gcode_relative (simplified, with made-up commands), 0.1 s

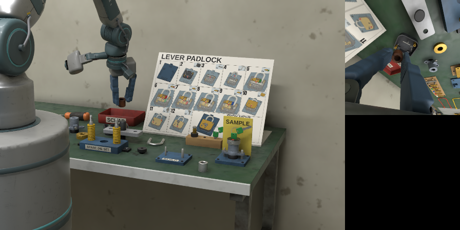R 649 146 121, 25 17 -95, -78 63 -9, 25. Base. Camera -743 -943 518, 82 51 -25, 53 -85 1

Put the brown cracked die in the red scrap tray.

G91 G1 X11.7 Y9.0 Z0.7 A1.5 B-1.0 C-3.6 S16.1
